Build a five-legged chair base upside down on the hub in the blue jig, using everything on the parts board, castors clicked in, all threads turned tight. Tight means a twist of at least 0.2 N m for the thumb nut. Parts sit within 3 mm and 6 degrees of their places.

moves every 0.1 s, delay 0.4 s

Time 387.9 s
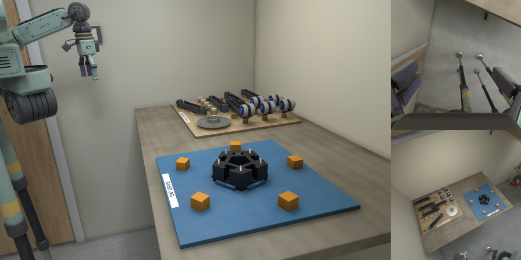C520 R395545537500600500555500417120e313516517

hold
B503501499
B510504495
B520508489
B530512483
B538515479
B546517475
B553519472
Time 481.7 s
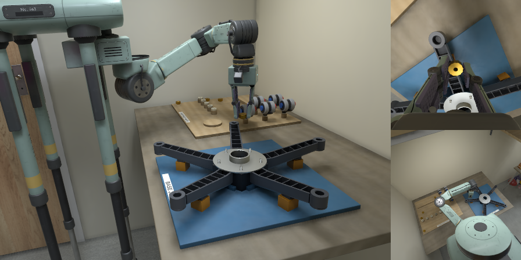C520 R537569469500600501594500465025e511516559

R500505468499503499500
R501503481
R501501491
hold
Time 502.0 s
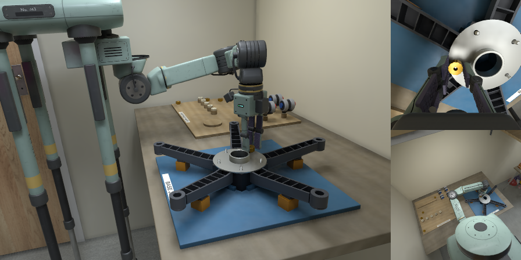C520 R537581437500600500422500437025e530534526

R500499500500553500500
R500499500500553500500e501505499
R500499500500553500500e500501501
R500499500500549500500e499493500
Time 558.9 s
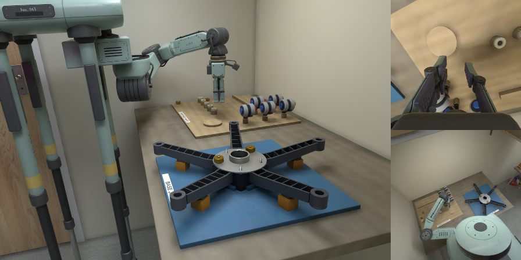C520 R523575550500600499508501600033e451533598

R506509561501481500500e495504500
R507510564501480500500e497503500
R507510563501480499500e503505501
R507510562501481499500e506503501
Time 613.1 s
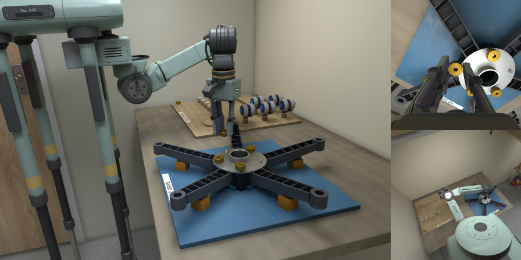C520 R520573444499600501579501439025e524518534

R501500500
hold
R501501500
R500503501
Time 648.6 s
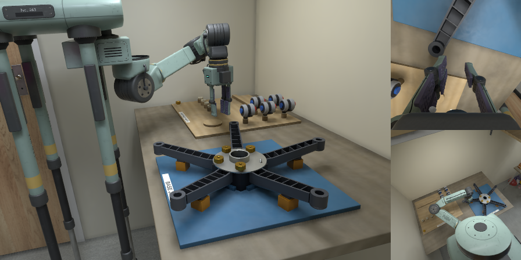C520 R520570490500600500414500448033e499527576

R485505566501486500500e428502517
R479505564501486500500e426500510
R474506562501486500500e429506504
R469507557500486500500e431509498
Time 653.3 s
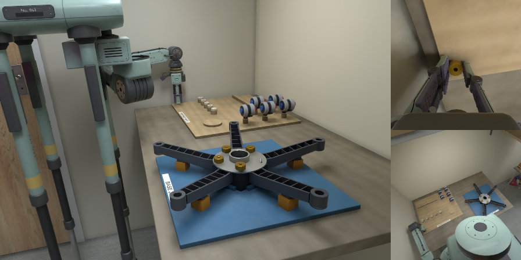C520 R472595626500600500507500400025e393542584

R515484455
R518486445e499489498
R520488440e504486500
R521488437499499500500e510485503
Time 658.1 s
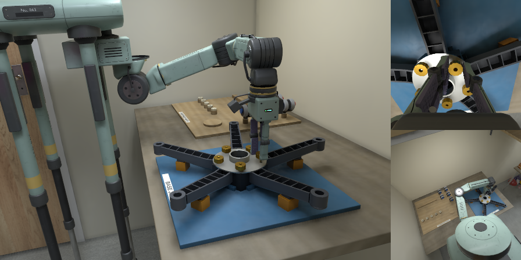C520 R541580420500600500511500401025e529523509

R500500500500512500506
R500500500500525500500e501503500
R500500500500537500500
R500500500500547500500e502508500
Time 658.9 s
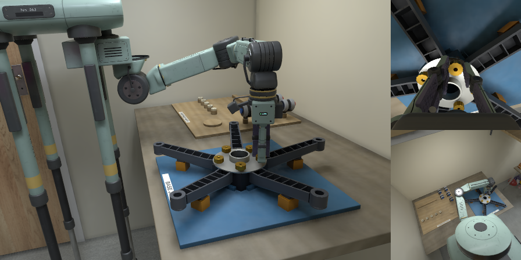C520 R541581420500600500476500403025e530526510

R500500500500553500500
R500500500500552500500e501506501
R500500500500552500500
R500500500500552500500
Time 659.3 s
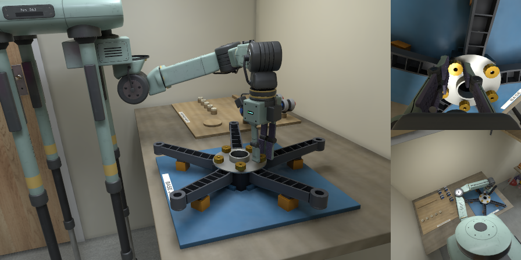C520 R541581420500600500415500447025e531530509

R500500500500552500500e501506500
R500500501500553500500
R500500501500552500500
R500500500500552500500e501506500
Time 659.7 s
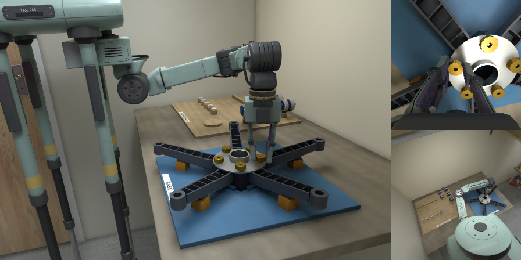C520 R541581420500600500403500523025e532533509

R500500500500552500500
R500499500500553500500e501506499
R500499501500552500500e499494502
R500499501500552500500e498488504
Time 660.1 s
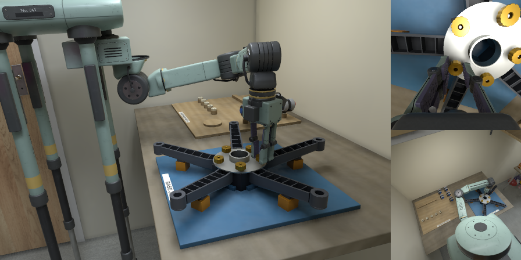C520 R541581420500600500447500585025e533537508

R500499500500552500500
R500499500500548500500e500502500
R500499500500530500500
hold
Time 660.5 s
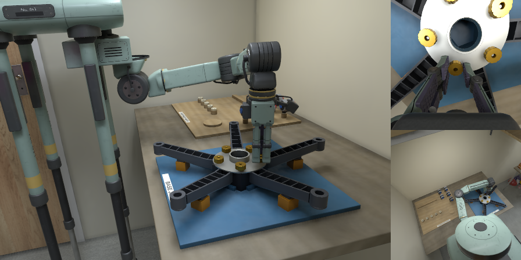C520 R541581420500600500523500597025e533537509

R500499500500502500500
hold
hold
R500499500500488500510
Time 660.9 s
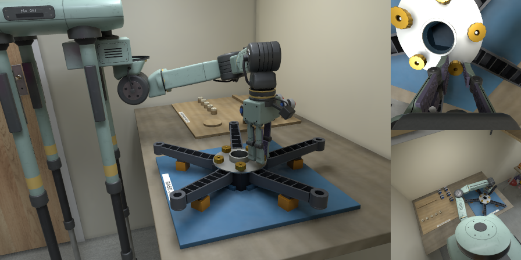C520 R541581420500600500577500563025e532537509

R500499500500475500506
R500500500500463500500e499493502
R500501500500453500500
R500500500500449500500
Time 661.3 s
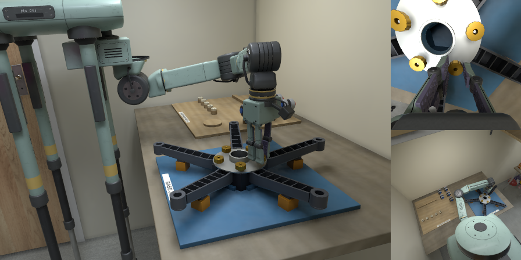C520 R541581420500600500578500562025e532537509

R500500500500448501500e499494500
R500500500500448500500
R500500500500449500500e498491502
R500500500500449500500
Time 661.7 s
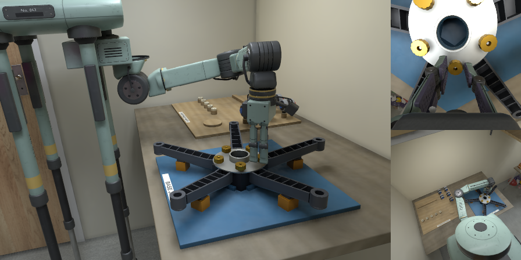C520 R541581420500600500536500593031e532535509

R500500500500448500500e498490501
R500500500500448500500
R500500500500449500500e498492500
R500500500500448500500e497489501
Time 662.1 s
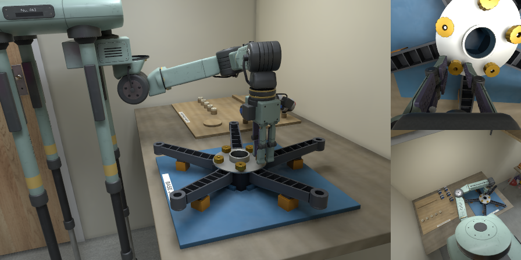C520 R541581420500600500460500591031e532532509

R500500500500448500500
R500500500500448500500e497490501
R501500500500449500500
R501500500500448500500e496488500
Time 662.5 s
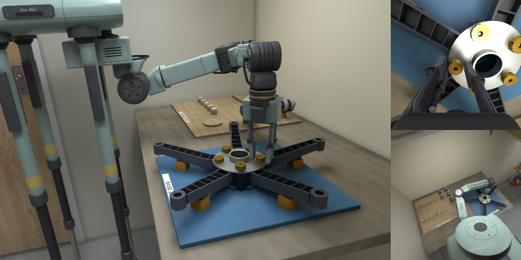C520 R541581420500600500406500535031e531528510

R500499500500449500500
R500499500500448500500e500501501
R500500500499447500500
R500501500500448500500
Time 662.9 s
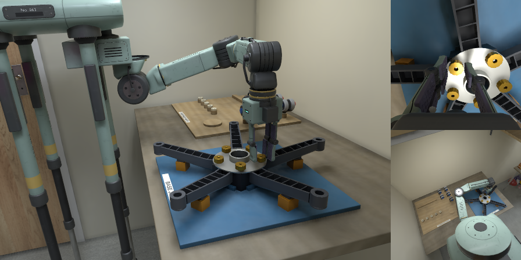C520 R541581420500600500409500458031e529524510

R500500500500452500500e501502499
R500499500500470500500
R500500500500490500500
hold
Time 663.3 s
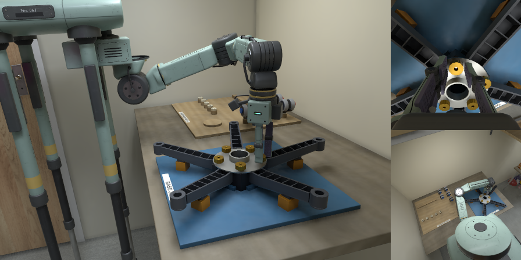C520 R541581420500600500465500406031e529522510

hold
R500500500500504500490
R500500500500511500500
R500501500500528500500
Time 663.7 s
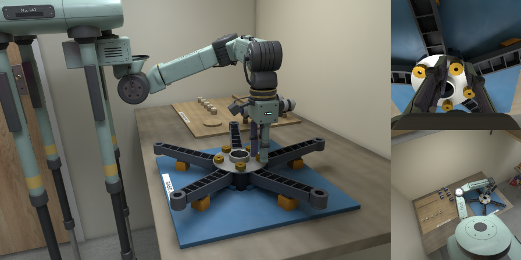C520 R541581420500600500511500401031e529522510

R500501500500545500500
R500501500500551500500e503511500
R500501501500553500495
R500501501500553500500e502508501
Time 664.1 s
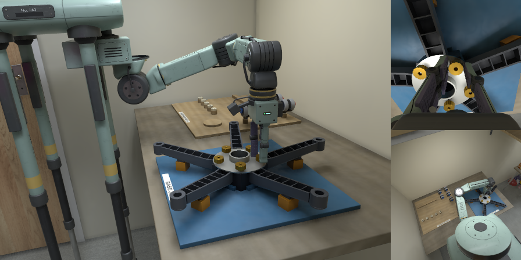C520 R541581420500600500504500400026e529523510

R500500501500553500500
R500500500500553500500
R500500500500553500500e502508499
R501500501500554500500
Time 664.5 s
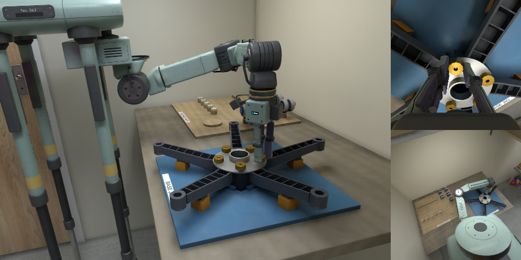C520 R541581420500600500435500424025e531528510

R501500501500553500500e501506500
R501500500500554500500
R501500500500554500500
R501500500500553500500e501505499
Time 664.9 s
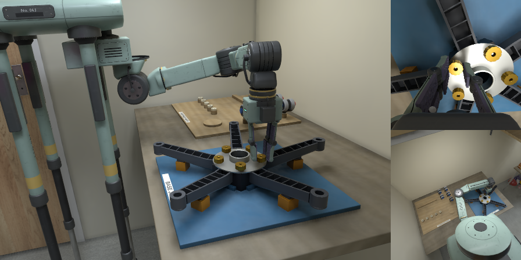C520 R541581420500600500400500495025e532532509

R501500500500554499500
R501500500500553499500
R501500500500553500500e501506498
R501500500500553500500e499494502
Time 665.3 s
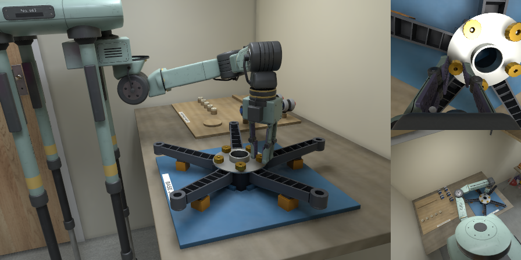C520 R541581420500600500428500569025e532536509

R501500500500553500500e498488503
R501500500500553500500
R501500500500549500500e500502500
R500500500500531500500
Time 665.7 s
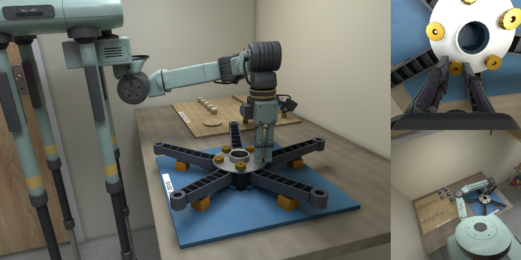C520 R541581420500600500502500600025e533539508

R500500500500511500500
hold
hold
R500500500500488500510
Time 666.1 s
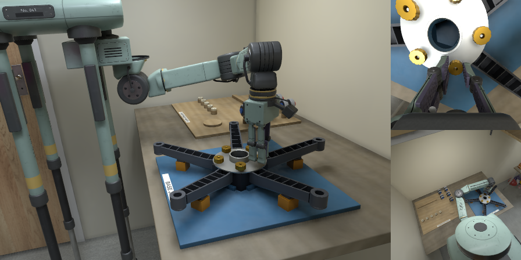C520 R541581420500600500572500569025e532537508

R500500500500475500506
R500500500500462500500e499494502
R500500500500454500500
R500500500500449500500
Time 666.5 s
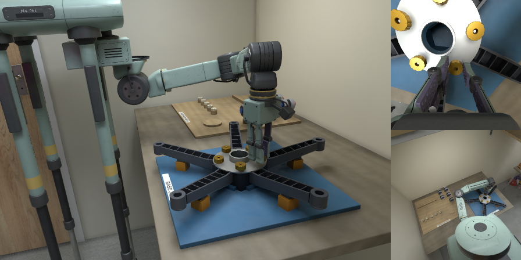C520 R541581420500600500578500562025e532537508

R500500500500448500500e499493502
R500500500500448500500
R500500500500448499500e498491502
R500501500500448500500
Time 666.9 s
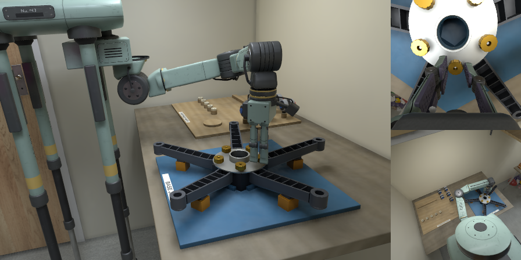C520 R541581420500600500536500593031e532535509

R500499500500448500500e498490501
R500499500500449500500
R500500500500447500500e497489502
R500501500500448500500
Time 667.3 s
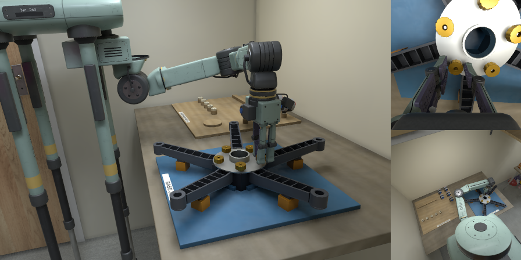C520 R541581420500600500460500591031e532532509

R500499500500448500500e497489501
R500499500500449500500
R500500500500448500500e497490501
R500501500500449500500
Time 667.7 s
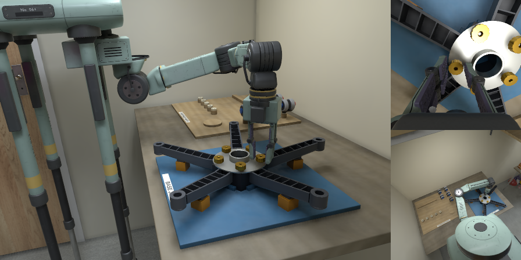C520 R541581420500600500407500535031e531528509

R500500500500448500500
R500500500500449500500e500500501
R500500500500448500500
R500500500500449500500
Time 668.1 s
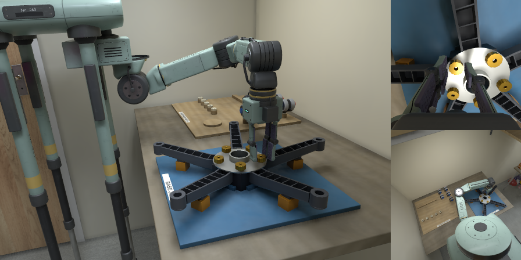C520 R541581420500600500409500459031e529524510

R500500500500452500500e500501500
R500500500500470500500
Re502506501
hold
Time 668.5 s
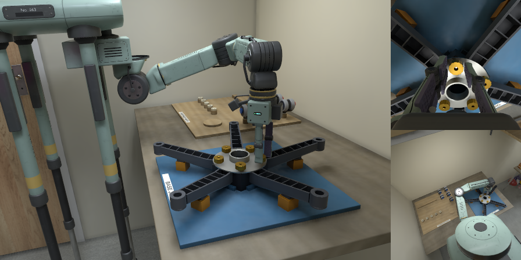C520 R541581420500600500465500406031e529522510

R500500500
R500500500500501500490
R500500500500504500500
R500500500500510500500
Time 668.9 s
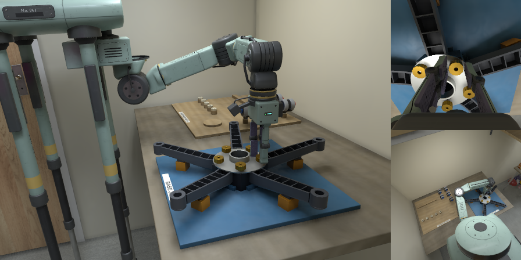C520 R541581420500600500511500401031e529523510

R500499500500528500500e501504500
R500499500500545500500
R500499501500552500500e503510500
R500499501500553500500
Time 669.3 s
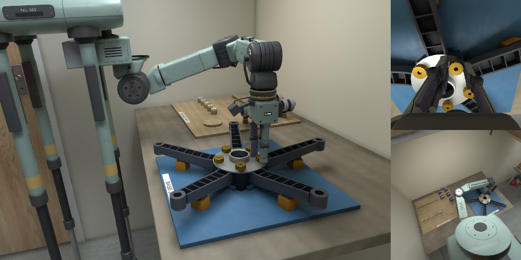C520 R541581420500600500509500400026e529524510

R500499501500553500500e502508501
R500499501500554500500
R500499501500553500500e502509500
R500499501500553500500
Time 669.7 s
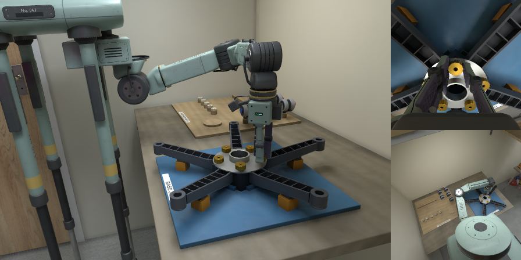C520 R541581420500600500451500413025e530527509

R501499501500553500500e501506500
R501499501500553500500
R501499501500554500500e501506500
R501499500500553500500
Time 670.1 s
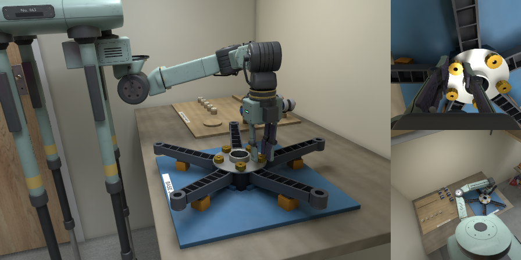C520 R541581420500600500403500475025e532532509

R501499500500554499500e501505499
R501499500500554499500
R501499500500554500500
R501499500500553500500e501505498
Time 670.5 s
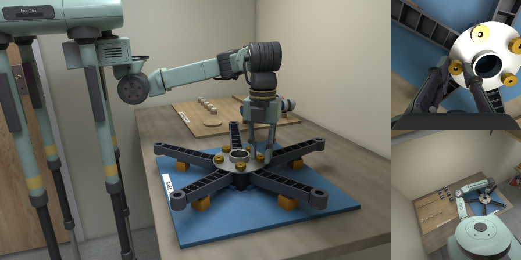C520 R541581420500600500415500553025e532535509

R501499500500553500500e499491501
R501499500499554500500e498487503
R501499500499552500500
R500499500500550499500
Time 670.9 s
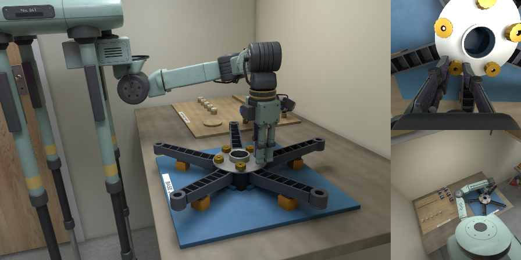C520 R541581420500600500481500598025e533539508

R500499500500532499500e500501501
hold
hold
R500499500500500500500
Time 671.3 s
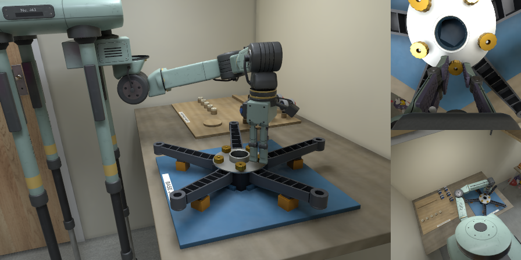C520 R541581420499600500558500582025e532537508

R500499500500498500510
R500499500500489500506
R500499500500476500500
R500500500500463500500e499495502
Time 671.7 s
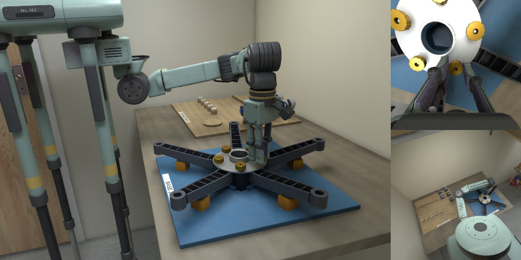C520 R541581420500600500578500562025e533537508

R500500500500453500500
R500500500500449500500e499494501
R500501499500448500500
R500500500500448500500e499493501
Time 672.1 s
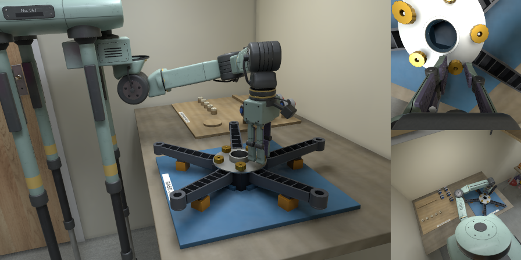C520 R541581420500600500566500575031e532537508

R500500500499449500500e498490502
R500500500500449500500
R500500500500448500500e498492501
R500500500500449500500
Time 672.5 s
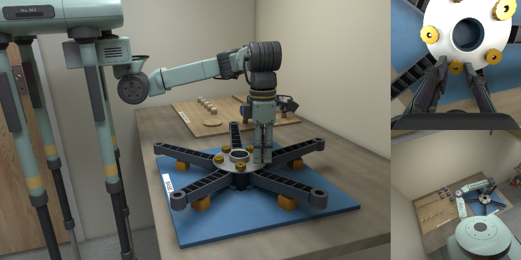C520 R541581420500600500497500600031e532534509

R500500500500449500500e498491502
R500500500500448500500
R500499500500448500500e497489501
R500500500500449500500
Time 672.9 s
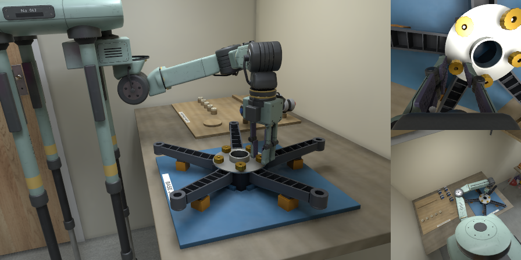C520 R541581420500600500427500568031e531530509

R500500500500449500500e496488501
R500500500499450500500
R500499501500449500500e496488501
R500500500500448500500e500499500
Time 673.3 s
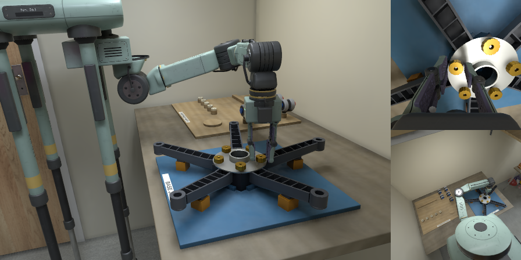C520 R541581420500600500400500496031e530526509

R500500500500449500500
R500501500500448500500
R500500500500452500500e501504500
R500499500500471500500
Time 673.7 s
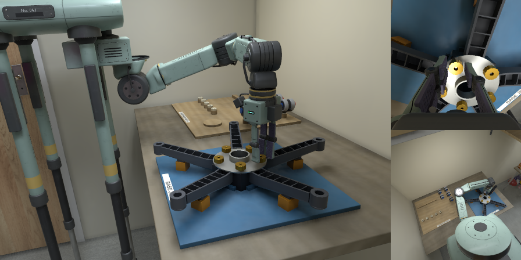C520 R541581420500600500432500426031e529521510

R501500500500490500500
R500500500
hold
R500500500500501500490
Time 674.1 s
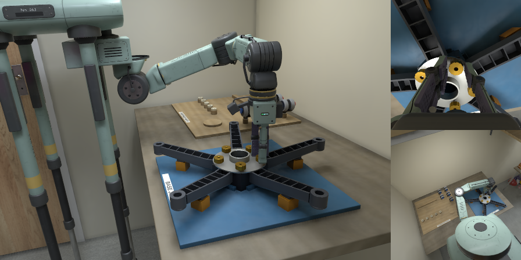C520 R541581420500600500502500400031e529522510

R500500500500504500500
R500500500500511500500
R500500500500528500500
R500500501500545500500
